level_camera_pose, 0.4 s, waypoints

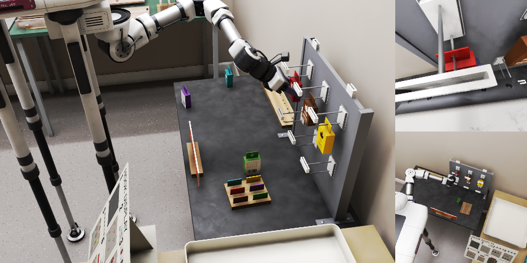R 302 772 1185, 79 61 10, 11 1 -99, 56. Base. Camera 1769, -3 62 78, 100 5 0
R576693546579561510511501401056 B500500500

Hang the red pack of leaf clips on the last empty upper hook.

R577693546579561510511501401080
